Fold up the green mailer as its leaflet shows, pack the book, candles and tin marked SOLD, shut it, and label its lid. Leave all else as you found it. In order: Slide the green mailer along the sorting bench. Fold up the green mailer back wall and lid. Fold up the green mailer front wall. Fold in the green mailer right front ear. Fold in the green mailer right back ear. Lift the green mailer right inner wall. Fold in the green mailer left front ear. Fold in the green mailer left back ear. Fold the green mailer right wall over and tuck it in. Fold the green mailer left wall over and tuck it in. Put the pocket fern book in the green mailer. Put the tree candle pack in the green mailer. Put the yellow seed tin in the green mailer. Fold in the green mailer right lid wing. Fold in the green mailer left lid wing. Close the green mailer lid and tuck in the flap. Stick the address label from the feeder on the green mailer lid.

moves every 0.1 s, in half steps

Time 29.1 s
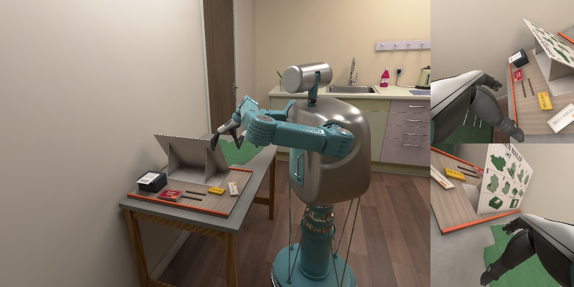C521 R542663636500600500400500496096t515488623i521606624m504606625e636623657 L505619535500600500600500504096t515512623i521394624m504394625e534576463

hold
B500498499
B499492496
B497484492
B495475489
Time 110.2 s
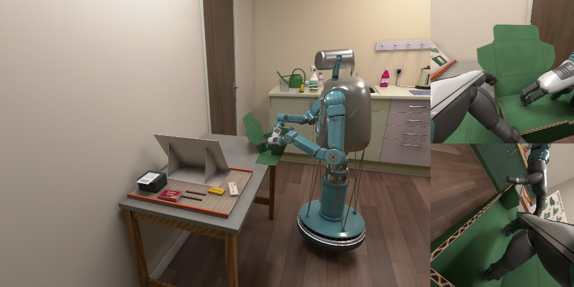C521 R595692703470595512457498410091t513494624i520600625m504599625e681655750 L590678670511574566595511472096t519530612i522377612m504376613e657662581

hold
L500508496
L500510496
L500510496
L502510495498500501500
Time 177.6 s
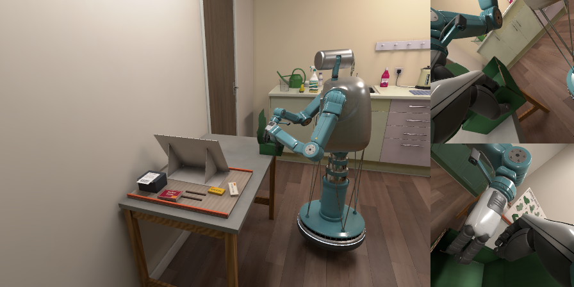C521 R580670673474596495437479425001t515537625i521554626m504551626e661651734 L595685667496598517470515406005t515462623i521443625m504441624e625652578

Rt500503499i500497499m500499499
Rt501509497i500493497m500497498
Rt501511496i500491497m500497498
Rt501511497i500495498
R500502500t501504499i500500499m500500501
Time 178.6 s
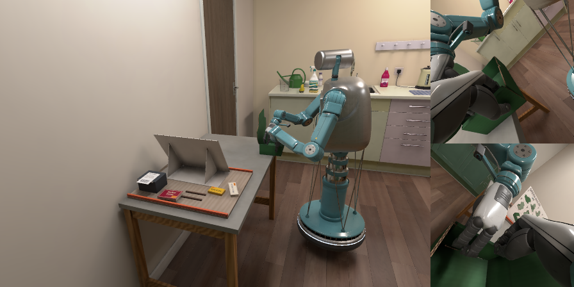C521 R580673675473596495437479425000t514539625i521548625m504550625e663652735 L595685667496598517470515406005t515462623i521443625m504441624e625652578

R502520504
R503528505
R503536505
R502542508
R502548508t501504499
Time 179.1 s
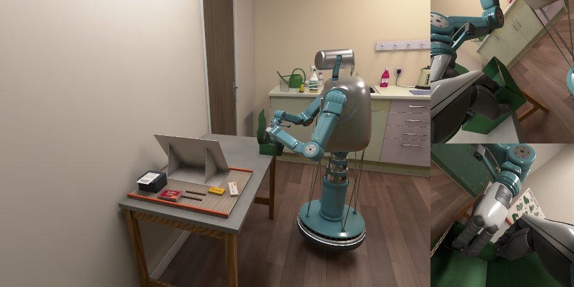C521 R580673675471596493438476425000t514539625i521547624m504550625e664652735 L595685666496598517470515406005t515462623i521443625m504441624e625652578

R502550508i501503501
Ri501504501
Ri501504501
R505550509t501504499
hold
Ri501504501
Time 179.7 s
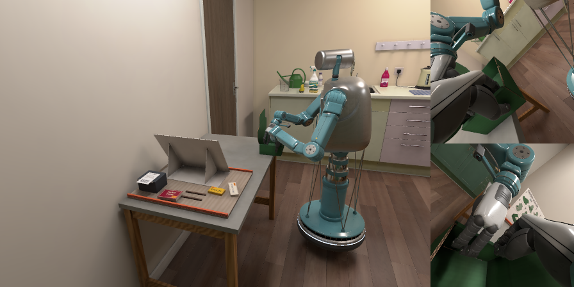C521 R580673675471595492438475425000t514538625i521547624m504550625e664653735 L595685667496598517470515406005t515462623i521443625m504441624e625652578

R504544507 Lt502488496i499510496m500508496
R502524504504500495500t500503499i501504501 Lt503480493i499515494m500511495
R500498500502500499500 Lt503479491i499515493
R499476498504498498500 Lt503478491i499515493
R502454504505494497500t501503498 L496498500m501511494
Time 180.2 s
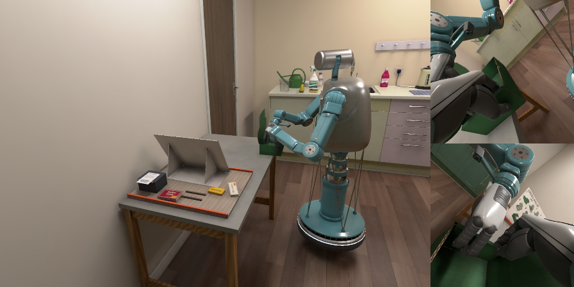C521 R580672675472596493438477425000t513539625i522548625m504550625e663652736 L595685667496598517470515406004t515462623i520443624m503442624e625652578

R518452529e488474545 L482498505500498500500i500516493
R536466558t501504498i500502500m500499499e513480570 L470500512500494500500
R543472572i500502500 L465502514500494500500
R543472572i500502500 L464500513500494500500
R542472570i500502500 L463500511
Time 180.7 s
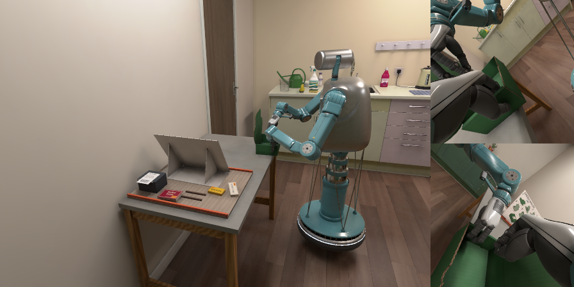C521 R589661689473596494440478423000t514539624i522548625m504549625e667648751 L588685669496598517473515405004t515462623i522444624m503442624e621651582

R539476563501500497500i500502500 L464500513501500502500
R523486538 L464500513
R508496511 L464500513
Ri501502500 L463502511500502500500
Ri501502500 L464500513
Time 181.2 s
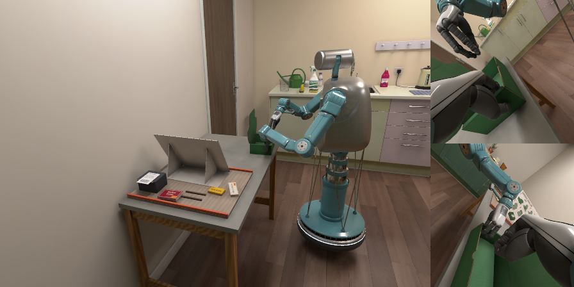C521 R594658697474596495439479423000t514539624i521548625m504549625e672646758 L579685672495598517473515405004t515462623i522444624m503442624e616650588

L465500512
Ri500502500 L467500511
Ri500502500 L480500506
Ri500502500
Ri500502500 L500500500
Ri500502500
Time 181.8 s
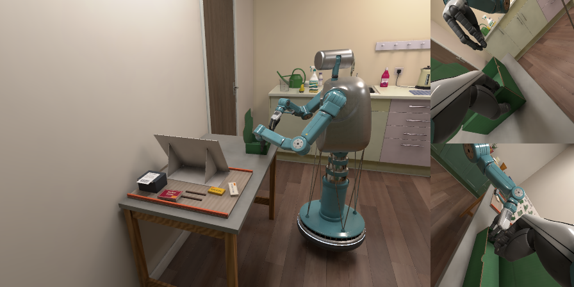C521 R594658697474596495439479423000t514539624i521548625m504549625e672646758 L571685674495598517472515405004t515462623i522444624m503442624e612648593

Lt502485495i499511496m501508496
Lt501496499i500503499m500502499
Lt500501500i500499500m500499500
Lt500501500i500499500m500499500
Ri501502500 Lt500502500i500498500m500498500
Ri501502500 Lt500502500i500498500m500498500
Lt500507500i500493500m500494500
Ri500502500 Lt500510500i499491500m500492500
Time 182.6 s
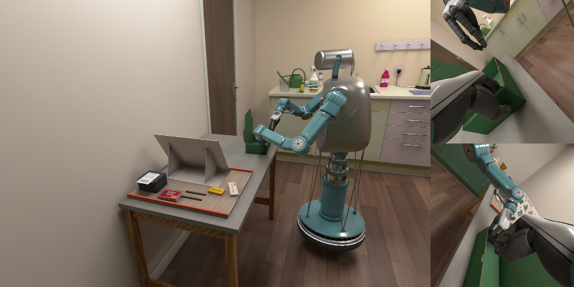C521 R594658697474596495439479423000t514539624i522548625m504549625e672646758 L572685674495598517472515405011t515465623i522440625m504439624e612648593

Ri500502500 Lt500509501m500493501
Ri500502500
hold
Li500499500
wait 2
L500476500t500503500i500496500m501496500
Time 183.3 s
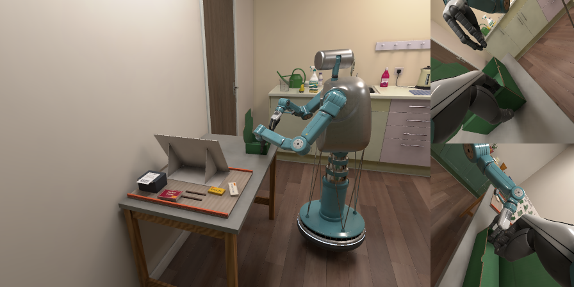C521 R594658697474596495439479423000t514539624i522548625m504549625e672646758 L572685674495598517472515405029t515475624i521431625m504431625e612648593

L499450498t500509500i500491500m501491500
L498440496t500514500i500486500m500486500
L499448489t500517500i500484500m500483500
L497462461t500518500i500483500m500482500
L496480429498498501500t500519500i500486501m500482500
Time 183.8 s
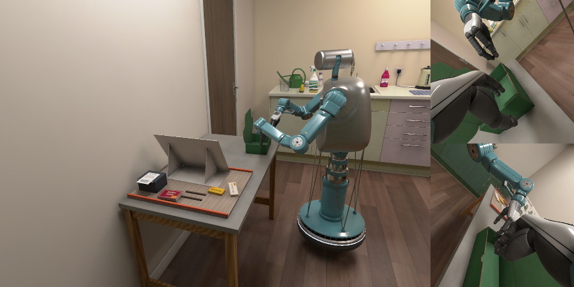C521 R594658698474596495439479423000t514539624i522548625m504549625e672646758 L571672670495598517472515405067t515494625i521412625m504411625e609645589

R500500500 L493494406498496501500i500487500
L492500397498496501500
L493504395496496502500
L493506395496494502500
L491506394494490506500
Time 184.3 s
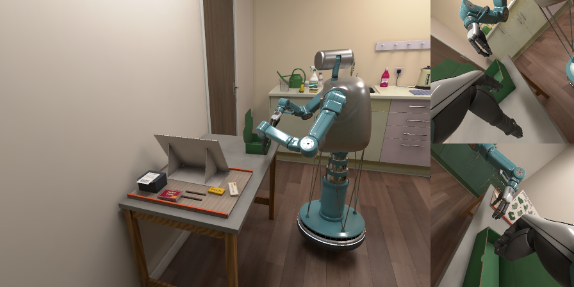C521 R594658698474596495439479423000t514539624i522548625m504549625e672646758 L570672643492599515476513404093t515507624i521399625m504399625e617640569

L489506395491484509500e542476430
L489508395490480510500
L487510396490480510500
L487510396490480510500
L487510405490480510500
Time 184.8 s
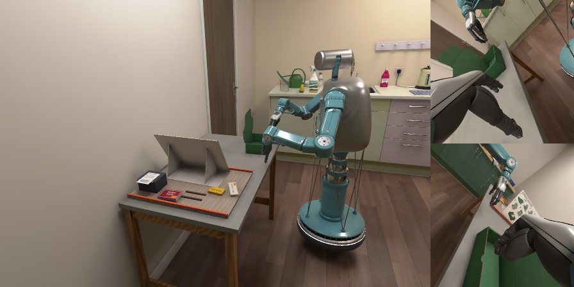C521 R594658698474596495439479423000t514539624i522548625m504549625e672646758 L567674617483598506490504401093t515507624i521399625m504399625e629632551

L493506440
L498502479496496502500
hold
hold
hold
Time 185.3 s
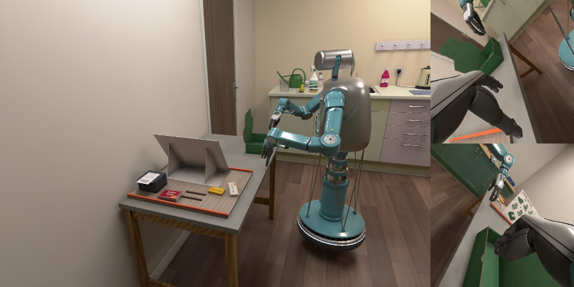C521 R594658698474596495439479423000t514539624i522548625m504549625e672646758 L565675607479598500498499400093t515507624i521399625m504399625e633629547

B500504498
B501511496
B502518493
B502526489
B503533486
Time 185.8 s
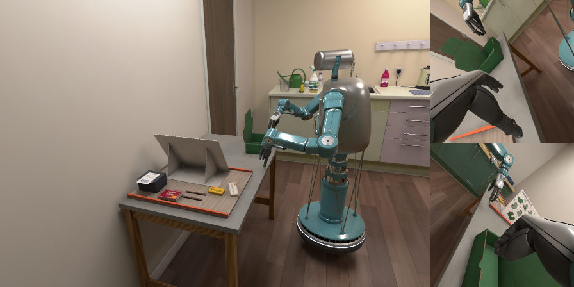C521 R592658694474596495438479424000t514539624i522548625m504549625e670647752 L562675604479598500496499400093t515507624i521399625m504399625e627629542

B503539484
B504545482
B505551479
B506555477
Rt500503499 B506559476
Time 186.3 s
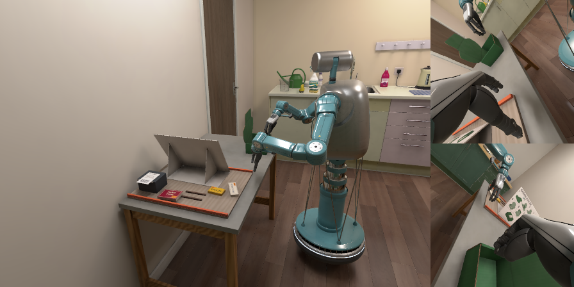C521 R582658678473596497432479430000t514539624i522548625m504549625e665647730 L545675590479598502488499401093t515507624i521399625m504399625e606629524

B506563474
B506566473
B507568472
B507568472
B507568472
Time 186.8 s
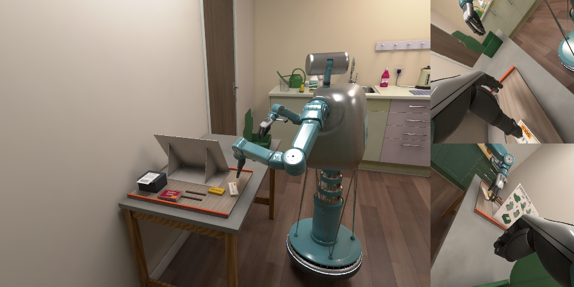C521 R567658658473596500425479437000t513539624i522548625m504549625e655647701 L520675574480598504478499403093t515507624i521399625m504399625e574629502

B507568472
Rt501504499 B507567472
B507565473
B506562474
B505558476
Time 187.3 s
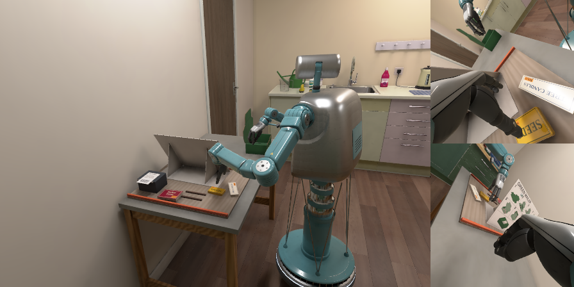C521 R549658639474596503419479445000t513539624i522548625m504549625e642647673 L494675561480598506467499406093t515507624i521399625m504399625e540629484

B505554478
B505549480
B504543482
B503537485
B503530488
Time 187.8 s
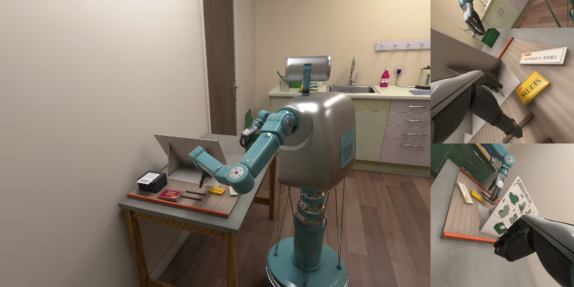C521 R537658628474596505415479451000t513540624i522548625m504550625e631646654 L477675554481598508461499408093t515507624i521399625m504399625e515629473

B502523490
B501516493
B501509496
hold
hold
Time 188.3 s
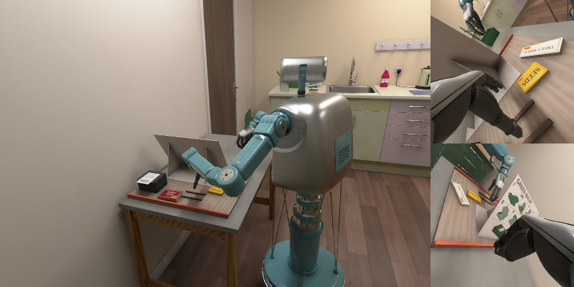C521 R532658624474596506414479454000t513540624i522548625m504550625e627646648 L469675552481598508458500409093t515507624i521399625m504399625e507629471

hold
hold
hold
hold
L463494499t501502500i500498500m500497500
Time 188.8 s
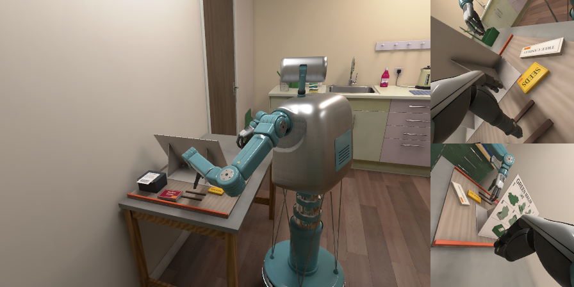C521 R532658624474596505414479454000t513540624i522548625m504550625e627646649 L470675552481598508458499409093t515507624i521399625m504399625e507629471

L424490498500498500500t501504499i500496499m500495500
L408486497
L410486496500498500500
L410486496500496500500
L410488498
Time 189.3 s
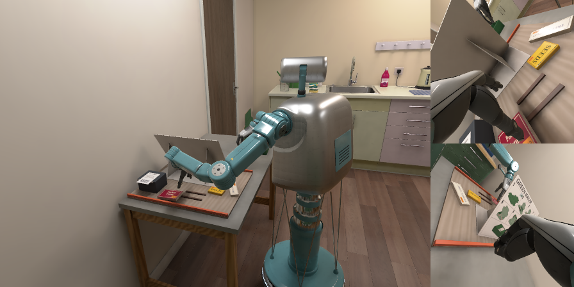C521 R532658624474596506414479454000t513540624i522548625m504550625e627646649 L447671551481598508460500408096t515511623i521398625m504395625e498628483

L415488498
L424488498501498502500
L449492498
L476496497
L493498499
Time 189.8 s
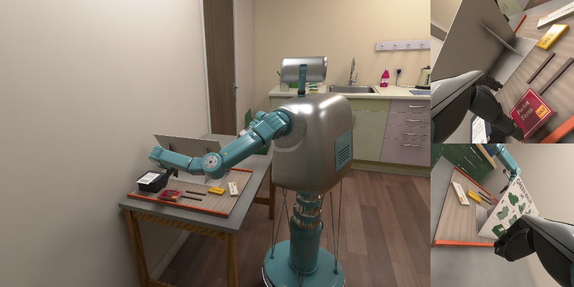C521 R532658624474596506414479454000t513540624i522548625m504550625e627646649 L431669550481598509461501408096t515511623i521398625m504395625e491625495

hold
L498500501
hold
hold
L499530498500498500500t500499500i500501500m500503500
Ri500502500 L498560496t500497501m500504500
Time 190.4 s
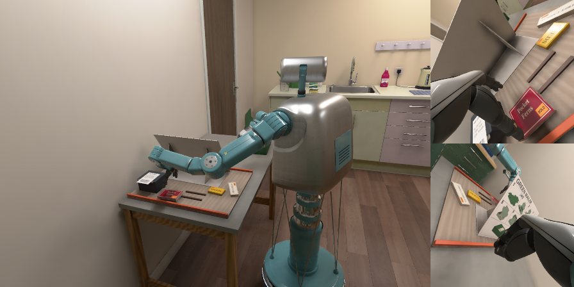C521 R532658624474596505414479454000t513540624i522548625m504550625e627646649 L431669550481598508461500408096t515511623i521398626m504395625e491625496

L500572496500498500500m500504500
L498568496498498501500t500495501i500496499m500500501
Ri501502500 L498550496498498501500t500491502i500498500m500500501
Ri501502500 L500530500t499500500i500495499m500500499
L501520502t500498501i500499500m500502500
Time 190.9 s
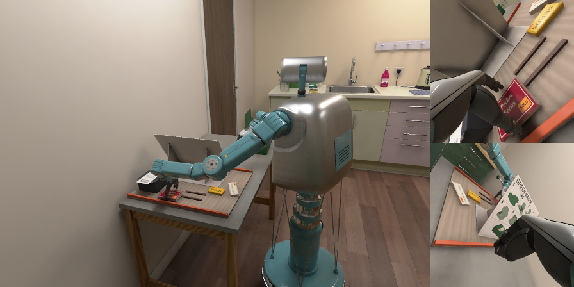C521 R532658624474596505414479454000t513540624i522548625m504550625e627646649 L430685549481598508463500407089t516503625i521401626m504398626e492630500

Ri500502500 L502516504t500497501i500501500m500503500
Ri500502500
Ri500502500 L501502502t500495501i500502501m500502500
Lt500494501i500502501m500502500
Lt500506498i500498499m500498499
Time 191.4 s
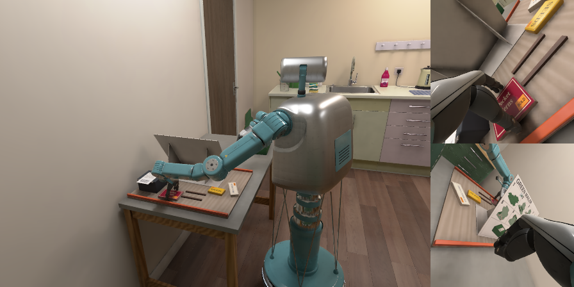C521 R532658624474596505414479454000t513540624i522548625m504550625e627646649 L431688550480598507463500407084t515501626i521401626m504401626e492630501

Lt500509498i500497499m500501500
Lt500508498i500500499m500504500
Li500503499m500505500
Li500504500m500504500
Li500504500m500505500
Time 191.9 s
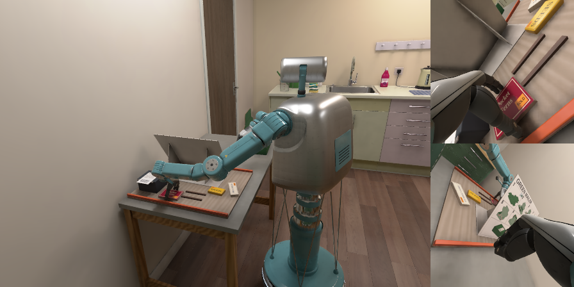C521 R532658624474596505414479454000t513540624i522548625m504550625e627646649 L431688550481598507463500407089t515508624i521403625m504405625e492630501

Li500505500m500505500
Lm500505500
Li500504500m500505500
Li500504500m500499500
Li500505500m500498500
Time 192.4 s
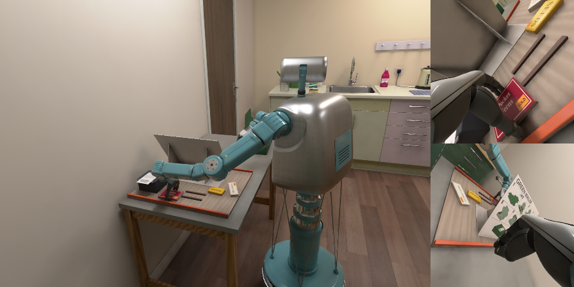C521 R532658624474596505414479454000t513540624i522548625m504550625e627646649 L431688550481598507463500407083t515508624i521410626m504411626e492630501

Li500504500
Li500505500
Li500505500
hold
Li500505500
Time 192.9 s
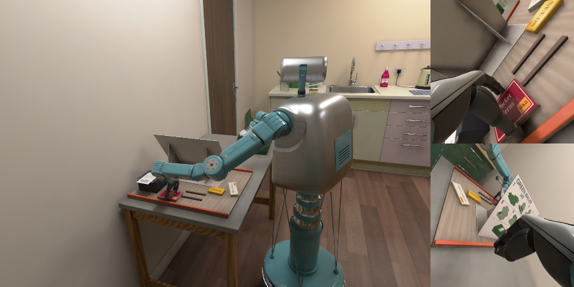C521 R532658624474596505414479454000t513540624i522548625m504550625e627646649 L431688550480598507463500407081t515508624i521416625m504409626e492630501

Lt500495501i500502500m500501500
Lt500482503i500509499m500505499
Lt501470503i500516498m500509499
Lt501467502i499520497m500510499
Lt502469500i499523496m500508499
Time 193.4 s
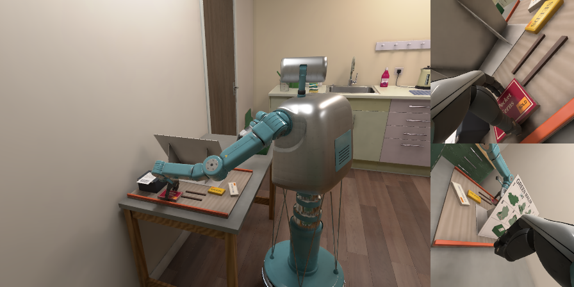C521 R532658624474596505414479454000t513540624i522548625m504550625e627646649 L431688550480598507463499407072t514503625i521417625m504416625e492630501

Lt502469500i499524496
hold
hold
L500486500
L502470499
L513446500500504500500
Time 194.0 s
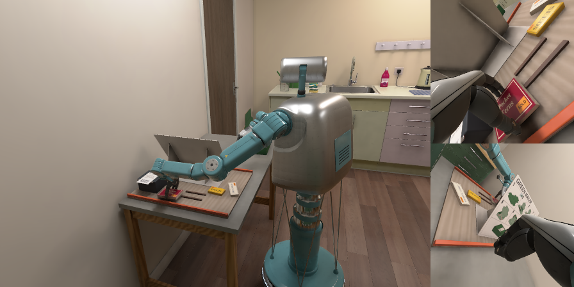C521 R532658624474596505414479454000t513540624i522548625m504550625e627647649 L431685550480598507463500407072t514503625i521417625m504416624e492630499

Ri501502500 L532434501503510501500
L568452500504520503500
L598480502502528504500
L613494503502532504500
L613498503504534503500t503469500m500504500
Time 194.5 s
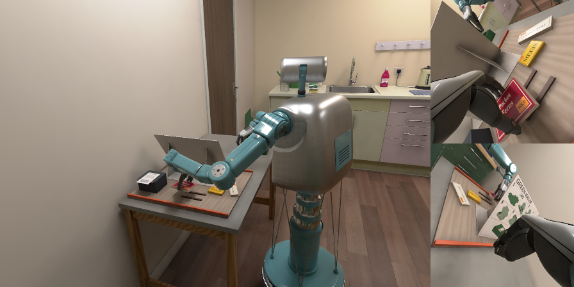C521 R532658624474596505414479454000t513540624i522548625m504550625e627646649 L453675551479597514443499418071t514503625i522416625m504417624e499630483

L613498503504536503500
L606498502504532503500
L566498501504520503500e516492471
L525500500
hold
